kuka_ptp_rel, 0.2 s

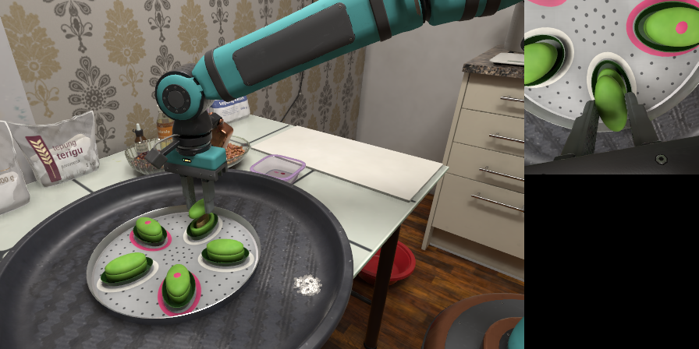R joints -18 15 98 0 66 101, 751 225 71, 0 0 -100, 99 12 0, 31. Camera 343 678 449, 45 -76 -46, -87 -50 -2

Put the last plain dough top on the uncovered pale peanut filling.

PTP_REL {A1 0.11, A2 -0.03, A3 0.01, A4 -0.01, A5 0.03, A6 -0.11}
GRIP(28.6)
